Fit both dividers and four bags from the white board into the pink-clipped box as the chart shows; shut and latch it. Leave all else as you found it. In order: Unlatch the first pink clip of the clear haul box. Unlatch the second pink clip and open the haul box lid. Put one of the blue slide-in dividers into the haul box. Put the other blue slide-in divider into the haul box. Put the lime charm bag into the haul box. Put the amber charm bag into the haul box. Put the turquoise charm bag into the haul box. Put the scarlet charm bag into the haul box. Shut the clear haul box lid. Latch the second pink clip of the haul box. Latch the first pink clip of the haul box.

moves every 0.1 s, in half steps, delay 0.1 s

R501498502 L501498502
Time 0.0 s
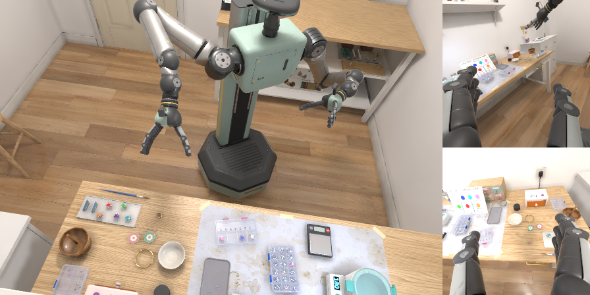C555 R467708390498550413400506505126t500425645i523574647m500574647r477574647e438661521 L620732462423507436441531574126t500576645i523426647m500426647r477426647e664773565

R501496502 L501496502
R501488502e500490500 L501490502e500490500
R501478502e500480500 L501480502e498480501
R499470503e500470500 L501472502e498470501
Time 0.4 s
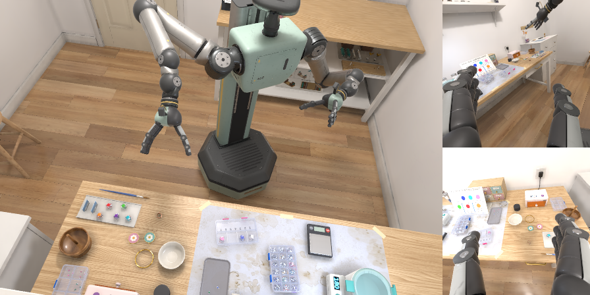C555 R467707390498550413400506505126t500425645i523574647m500574647r477574647e438660521 L620730462423507436441531574126t500576645i523426647m500426647r477426647e664772565

R499462503e500464500 L501464502e498464501
R501454502e500458500 L499456503e502458499
R501446502e503454501 L499446503e507456496
R501448502e503456501 L501448502e507456496
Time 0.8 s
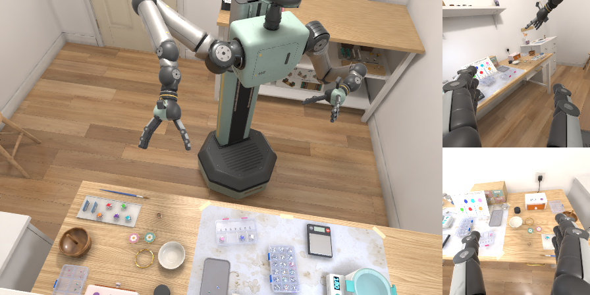C555 R467698390498550413400506505126t500425645i523574647m500574647r477574647e438652521 L620721462423507436441531574126t500576645i523426647m500426647r477426647e664765565

R501456502e500460500 L501456502e501460497
R501460502e500460500 L501458502e498460501
R501458502e500458500 L501458502e498460501
R501460504e500460500 L501460502e498460501
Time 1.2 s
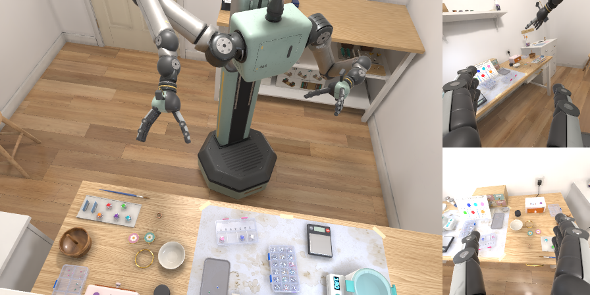C555 R467688390498550413400506505126t500425645i523574647m500574647r477574647e438643521 L620711462423507436441531574126t500576645i523426647m500426647r477426647e665755564

R501458504e500460500 L501460502e500460500
R501458502e500460500 L501460502e499460503
R499456503e500458500 L501456502e500458500
R501456502e500458500 L501456502e500458500
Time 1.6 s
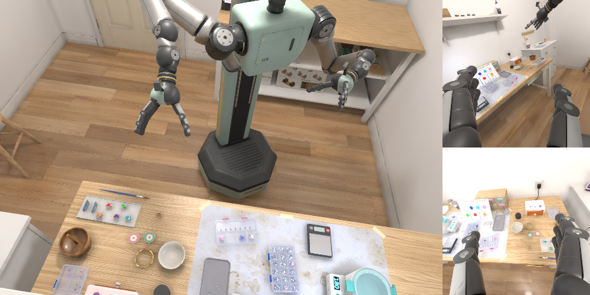C555 R467679390498550413400506505126t500425645i523574647m500574647r477574647e438634521 L621703462423507436441531574126t500576645i523426647m500426647r477426647e665746564

R501458502e500458500 L499458503e500458500
R501462502e500460500 L499462503e499460503
R501458502e500460500 L501458502e498460501
R501456502e500460500 L501456502e500458500
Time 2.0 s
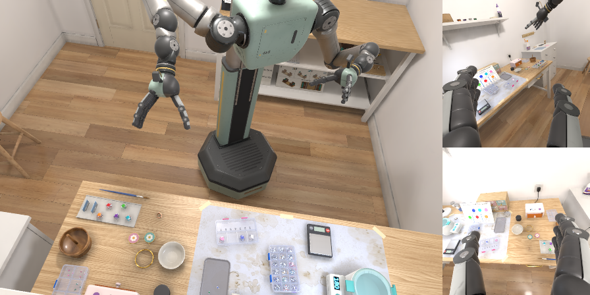C555 R467670390498550413400506505126t500425645i523574647m500574647r477574647e438625521 L620694462423507436441531574126t500576645i523426647m500426647r477426647e665737564

R501456502e500460500 L501458502e500458500
R501458502e500460500 L501460502e500460500
R499460503e500460500 L501460502e498460501
R499460503e500460500 L501458502e498460501
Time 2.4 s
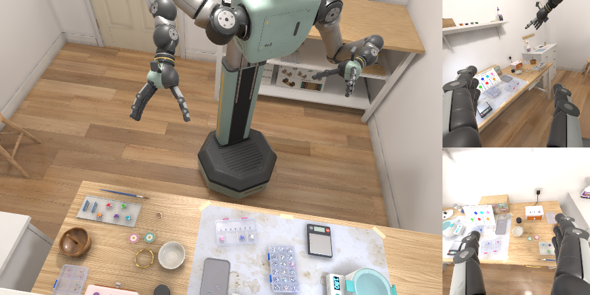C555 R467661390498550413400506505126t500425645i523574647m500574647r477574647e438616521 L620685462423507436441531574126t500576645i523426647m500426647r477426647e665728564

R501456504e501458502 L501458502e500458500
R501456504e500458500 L501458502e498460501
R501458502e500458500 L501458502e498458501
R501462502e497460499 L501462502e497460503
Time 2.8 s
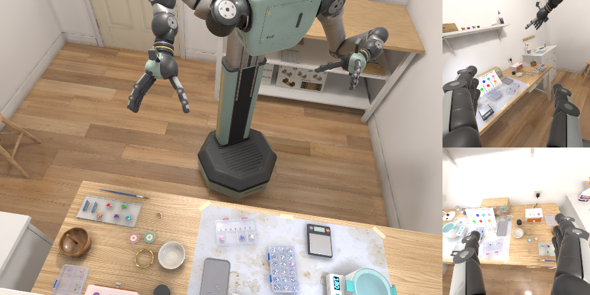C555 R467652390498550413400506505126t500425645i523574647m500574647r477574647e438607521 L620676462423507436441531574126t500576645i523426647m500426647r477426647e665719564

R501468502e497464499 L499470503e494462508
R501478502e497474499 L499480503e494474506
R501488502 L501488504e497488503
hold
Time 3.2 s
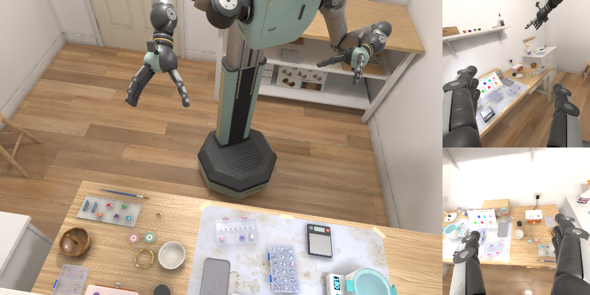C555 R467647390498550413400506505126t500425645i523574647m500574647r477574647e437599520 L620670462423507436441531574126t500576645i523426647m500426647r477426647e664712565

L501498502
hold
hold
hold
B501497499
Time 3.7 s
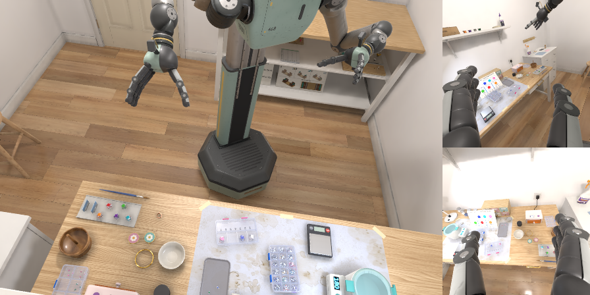C555 R467647390498550413400506505126t500425645i523574647m500574647r477574647e437599520 L620670462423507436441531574126t500576645i523426647m500426647r477426647e664711565

B505489496
B511478492
B516468488
B520458484
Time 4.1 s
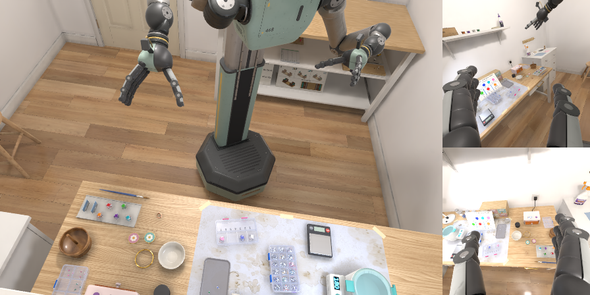C555 R461645388497550413400505507126t500425645i523574647m500574647r477574647e434599518 L616670457422506437442531575126t500576645i523426647m500426647r477426647e661711560

B524451481
R495502498 B526445480
B527442478
B528441478
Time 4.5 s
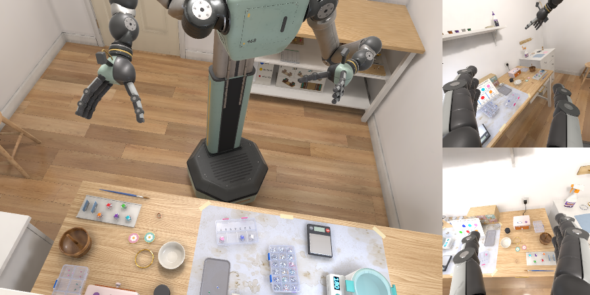C555 R436647374492550414401506512126t500425645i523574647m500574647r477574647e418599508 L594670434419507442446531579126t500576645i523426647m500426647r477426647e647711538

B527443478
B525446480
B523452482
B520459484
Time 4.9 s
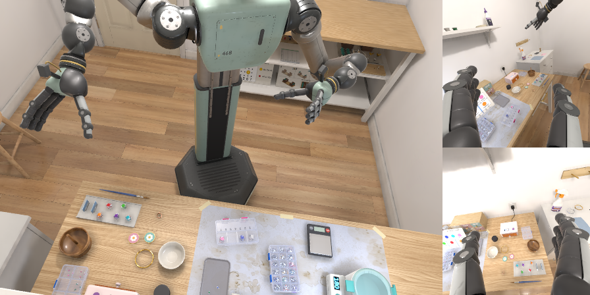C555 R407647362487550415402506519126t500425645i523574647m500574647r477574647e398599497 L568670412415507447451531582126t500576645i523426647m500426647r477426647e629711512

B515468487
B511478492
B506489496
hold
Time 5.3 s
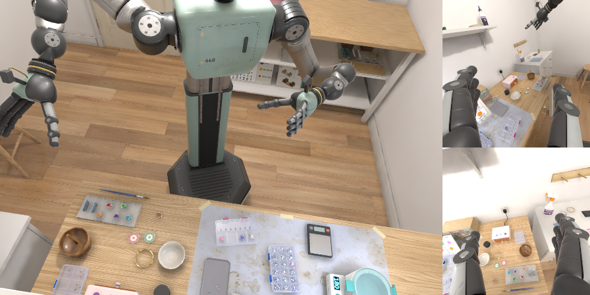C555 R391647356484550415403506522126t500425645i523574647m500574647r477574647e386599491 L555670401414507450454531583126t500576645i523426647m500426647r477426647e617711497

hold
hold
hold
hold
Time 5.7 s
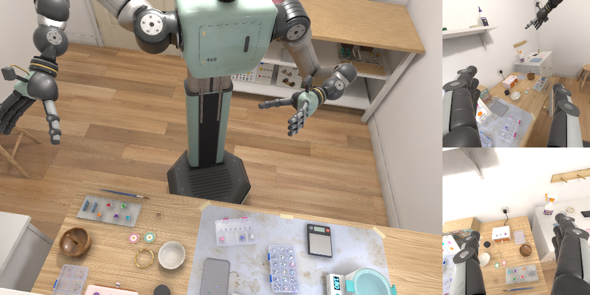C555 R393646358484550415403505522126t500425645i523574647m500574647r477574647e386599491 L556670402414507450454531583126t500576645i523426647m500426647r477426647e616711496

hold
hold
hold
hold
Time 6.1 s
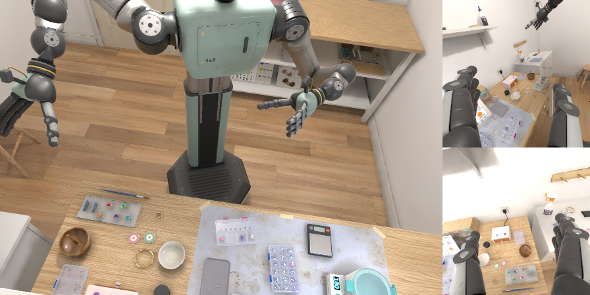C555 R392647357484550415403506522126t500425645i523574647m500574647r477574647e385599490 L555670401414507450454531583126t500576645i523426647m500426647r477426647e616711496

Ri500503499r500503499
Ri500511495r500511495
Ri500517491r500517491
Ri500521487r500521487
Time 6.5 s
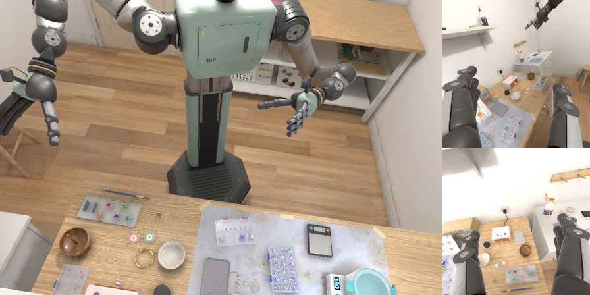C555 R392647357484550415403506522126t500425645i523580644m500574647r477580644e385599490 L555670401414507450454531583126t500576645i523426647m500426647r477426647e616711496

Ri500517489r500517489
Ri500512492r500512492
Ri500508494r500508494
hold
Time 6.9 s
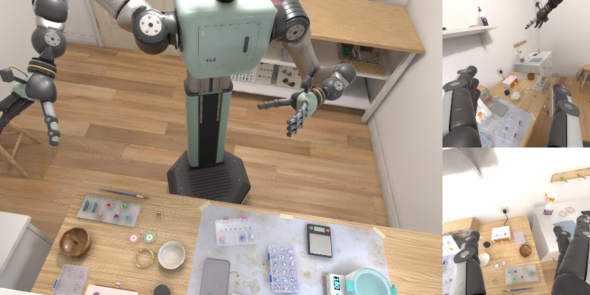C555 R392647357484550415403506522126t500424645i523601631m500574647r477601631e385599491 L556670401414507450454531583126t500576645i523426647m500426647r477426647e616711496

hold
Li500498499r500498499
Li500490495r500490495
Li500486493r500486493
Li500480489r500480489
Li500485491r500485491
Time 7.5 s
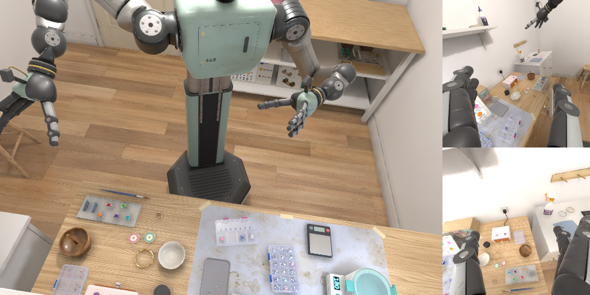C555 R392647357484550415403506522126t500424645i523602629m500574647r477602629e385599491 L555670401414507450454531583126t500576645i523418643m500426647r477418643e616711496

Li500487491r500487491
Li500491492r500491492
hold
Li500496497r500496497
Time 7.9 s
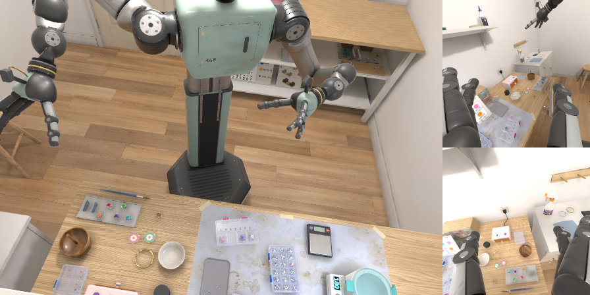C555 R392647357484550415403506522126t500424645i523602629m500574647r477602629e385599491 L555670401414507450454531583126t500576645i523401632m500426647r477401632e616711496

R512510498501496497500t500504500m500496500e487518489 Lt500496500m500504500
R531530491503492494500t500507500m500493500e465546475 Lt500493500m500508500
R550550483508488489500t500510500m500490500e449566459 Lt500490500m500510500
R564564476509484486500t500511500m500490500e456552446 Lt500489500m500510500
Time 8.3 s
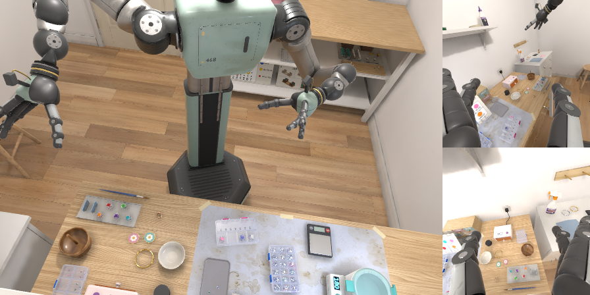C555 R395650356487551415402508519124t500428645i523602629m500570647r477602629e382604488 L556670401414507450454531583124t500572645i523397629m500430647r477397629e616711496

R574572473510480484500t500509500m500490500e468534438 Lt500491500m500510500
R578572473512480485500t500508499m500489499 Lt500492500m500511500
R580570476512482485500t500506499m500489499 Lt500494500m500511500
R580570476511484487500t500506500m500489500 Lt500494500m500511500
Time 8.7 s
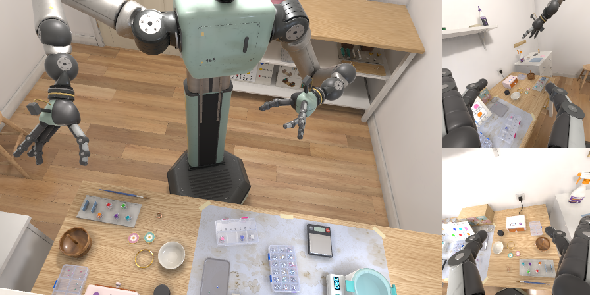C555 R411665350505558419402517507100t500439646i523603629m500557647r477603629e374612475 L555670401414507450454531583100t500561646i523397629m500443647r477397629e616711496

R578570477512484489500t500507500m500490500e484522416 Lt500494499m500511500
R579570479512482489500t500508500m500489500 Lt500493499m500511500
R581568483512484489500t500509500m500488500 Lt500492499m500505500
R583566486512486492500t500509500m500488500 Lt500491500m500505500
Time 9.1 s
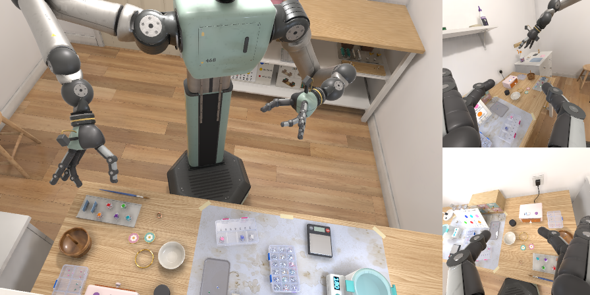C555 R428681344520565426404526496080t500446645i523603629m500544646r477603629e370618457 L555670401414507450454531583081t500554645i523397629m500456647r477397629e616711496

R585566490512486494500t500509499m500488500 Lt500491500m500504500
R588564491511486494500t500509500m500488500 Lt500491500
R590562496510486497500t500508500m500488500 Lt500500499m500505499
R590560505509488500500t500509500m500488500 Lt500492500i500503502m500518497r500503502
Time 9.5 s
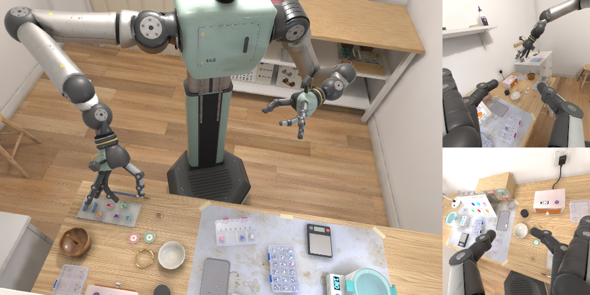C555 R447696341532569435406532489057t500455645i523603629m500530647r477603629e369631438 L555670401414507450454531583066t500545645i523397629m500461647r477397629e616711496

R591558511507488501500t500510500m500488500 L499510489503496501500t500501500i500501500m500500499r500501500
R594556516505490502500t500511500m500495500 L498528470505490502500t500497500i500499499m500496501r500499499
R594554521504490503500t500512500m500495500 L496546448509484500500t500496500i500498499m500497501r500498499
R596554524504490503500t500512500m500496500e547570430 L494560431513478500500t500497500m500496501
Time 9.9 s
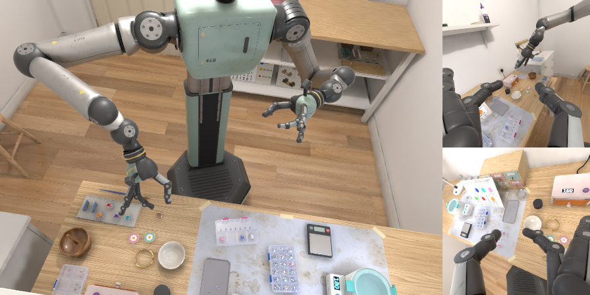C555 R467709343537573442407533482034t500465645i523603629m500518647r477603629e375648421 L555673398415508447451529582058t500543645i523399630m500466646r477399630e615713495

R594554525503490505500t500513500 L491564421513474500500
R593552528501490506500t500512500m500498500 L492566419513474500500
R593550531498490505500t500506498i500499501m500489496r500499501 L492566419515474499500i500499499m500498500r500499499
R594550533498490505500t500501500i500500499m500499500r500500499 L492566419517472498500
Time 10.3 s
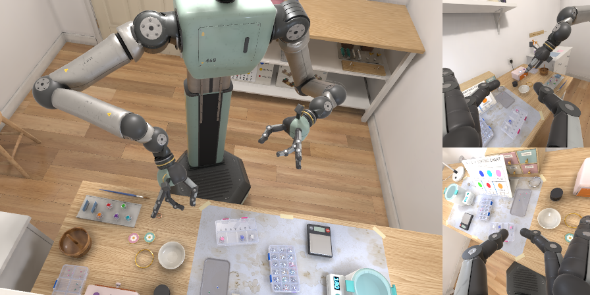C555 R488721348539575447408530475017t500479645i523603629m500514647r477603629e387663406 L554687380426513435438521575059t500540645i523398630m500463647r477398630e607717490

R593550535498490505500t500502500m500501501e575558454 L492564419517472498500
R592548538497490506500t500505499i500500499m500496499r500500499e578554459 L492564419518470495500
R595550539495490507500t500513495i500499501m500484492r500499501e580558467 L491564421520468494500
R593550540492490506500t500502500i500504497m500503500r500504497 L492560428521468493500
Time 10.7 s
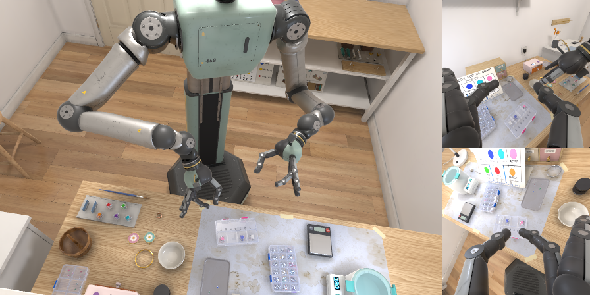C555 R508732355539576449409525468011t500482645i523599632m500511646r477599632e402677397 L552702362440523423424513563060t500540645i523398630m500462647r477398630e597722482

R568536530494492505500 L494542449518476495500
R528514515 L496516479
R505500504i500503497m500505502r500503497
L500498504
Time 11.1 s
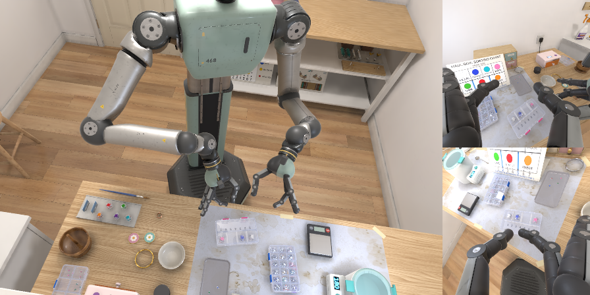C555 R522740360539576448410520462009t500485644i523600631m500512646r477600631e414685393 L551712350454534418415508552060t500540645i523398630m500462647r477398630e588724476

hold
Ri500503497r500503497
hold
L503498501
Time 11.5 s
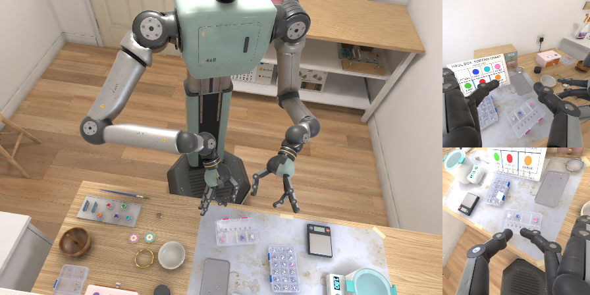C555 R522740360539576448410521462011t500485645i523600632m500514647r477600632e414685394 L551712350454534418415509551060t500540645i523398630m500462647r477398630e588724476

hold
hold
R507502505498498501500 L500500500502498499500
R540520520495494503500 L496520479510488497500
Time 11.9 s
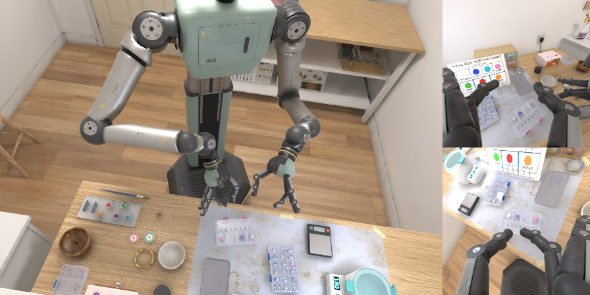C555 R522740360539576448410521462011t500485645i523600632m500514647r477600632e414685394 L551712350454534418415508551060t500540645i523398630m500462647r477398630e588724476

R575538536490490503500e559518479 L492540459520478494500
R592548542486490503500e585492451 L492548454526474493500
R595548543486488503500e609464432 L493548461528472492500
R592546547483488502500e632446429 L493544474529474494500
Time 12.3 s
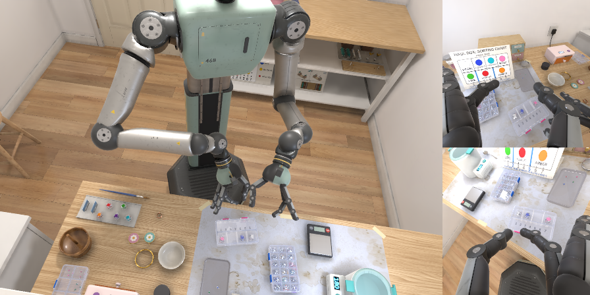C555 R536747366541573446412516455011t500485645i523600632m500514647r477600632e426687388 L551719343466546418409506540060t500540645i523398630m500462647r477398630e582725470

R588546549480486501500e654440440 L492542484530476493500
R576546542482488500500e645456467 L491538491530478493500
R565546534487490500500e617486496 L492538497531478495500
R552546527493494499500 L490536503534478496500
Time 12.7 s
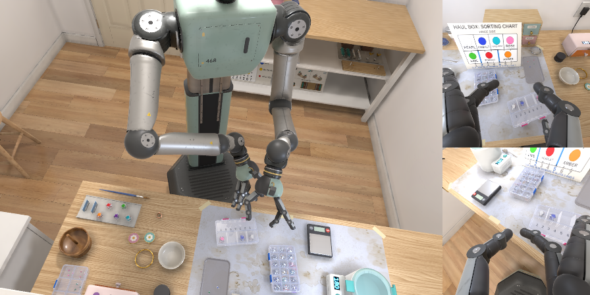C555 R554758375545566440416509446011t500485645i523600632m500514647r477600632e456676376 L550730338483565425403503524060t500540645i523398630m500462647r477398630e577724463

R540542515496498500500 L489532510533480494500
R528540510498498501500 L489532517533482494500
R521534505 L490532521534484496500
R511518503 L488532524536484499500
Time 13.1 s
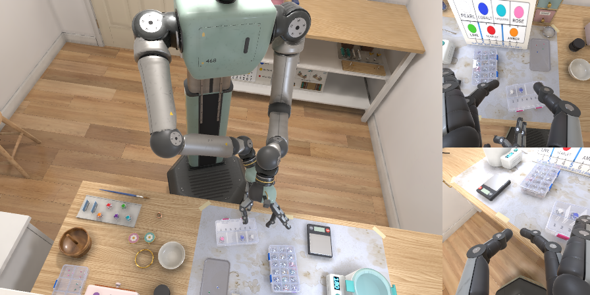C555 R564768378547564439418506443011t500485645i523600632m500514647r477600632e471679380 L548738340496581442400502509060t500540645i523398630m500462647r477398630e575722454

R504506503 L487532527535484502500
L486532530534484500500
L486534530534486500500
L480538522526490502500
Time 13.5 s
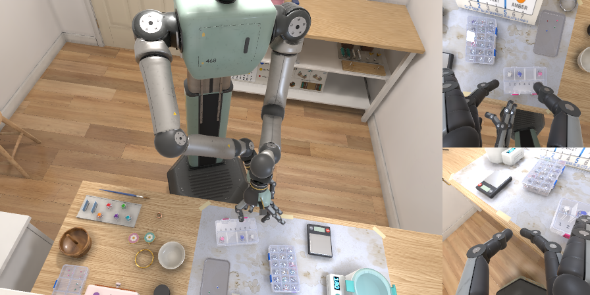C555 R566770379547564439418506443011t500485645i523600632m500514647r477600632e473680381 L546746346501594465400500497060t500540645i523398630m500462647r477398630e567720449

L472542515517492502500
L466544509509496500500
R499498503 L462542501
L466538500
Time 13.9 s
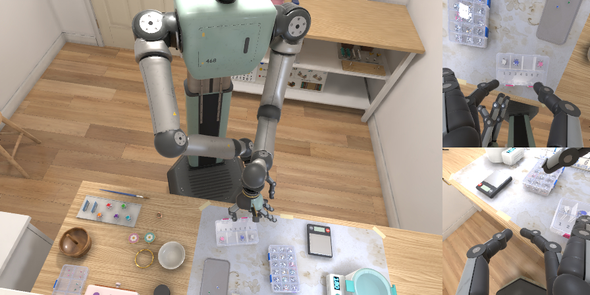C555 R566770379547564439418506443011t500485645i523600632m500514647r477600632e473680381 L540756349502598479400500491060t500540645i523398630m500462647r477398630e563718446

L473532500
L485518501
hold
hold
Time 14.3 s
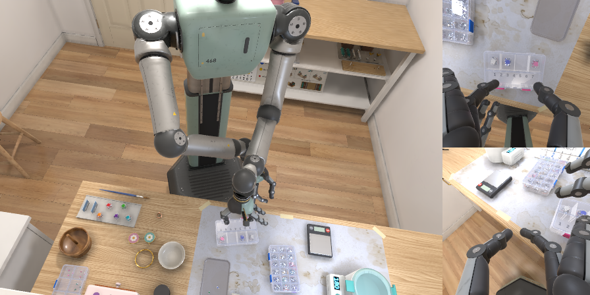C555 R566770379547564439418506443011t500485645i523600632m500514647r477600632e473680381 L535763349502598479400500491060t500540645i523398630m500462647r477398630e563718446

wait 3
L498498501
R499498503 L496498502
hold
hold
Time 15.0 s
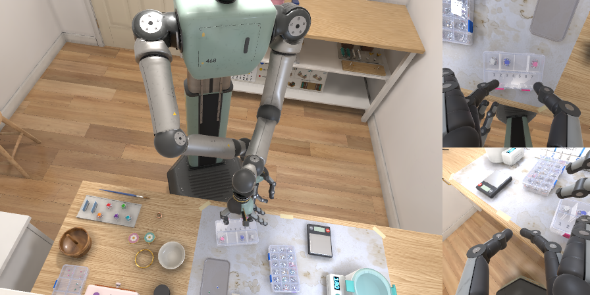C555 R566770379547564439418506443011t500485645i523600632m500514647r477600632e473680381 L534763349502598479400500491060t500540645i523398630m500462647r477398630e562718446

L499498503
hold
R499502503 L501502502
R498518501 L505522502500498500500
R499534498 L509546500
R501540497 L509554500500498500500
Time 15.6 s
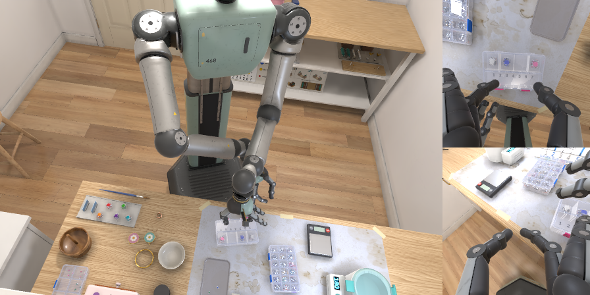C555 R565772379547564439418506443011t500485645i523600632m500514647r477600632e474681381 L535765349502598479400500490060t500540645i523398630m500462647r477398630e563718446

R499538498 L507550501500498500500
R499532498 L504540503
R499526498 L501532502
L499516503
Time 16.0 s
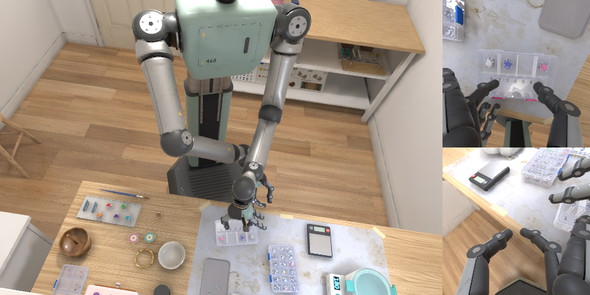C555 R565780378547564439418506443011t500485645i523600632m500514647r477600632e477683384 L536776348502598480401500489060t500540645i523398630m500462647r477398630e564718446

R499502503 L499504503
hold
hold
hold
L499504503
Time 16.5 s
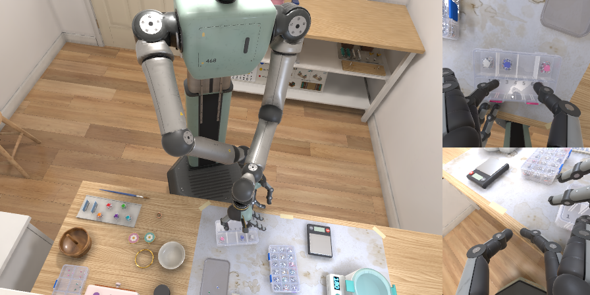C555 R566782378547564439418506443011t500485645i523600632m500514647r477600632e478684385 L536778348502598479401500489060t500540645i523398630m500462647r477398630e564718446

L500508504
L499512507
L500514509
L500514509
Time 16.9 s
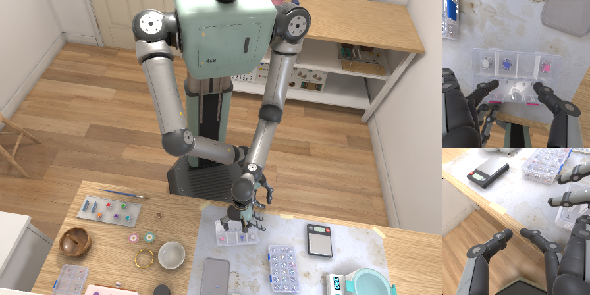C555 R566782378547564439418506443011t500485645i523600632m500514647r477600632e478684385 L536779349502598479401500489061t500540645i523398630m500461646r477398630e565718446

hold
hold
R500502496 L500516509
R501506488 L501520511m500501501
R502506481 L500522513
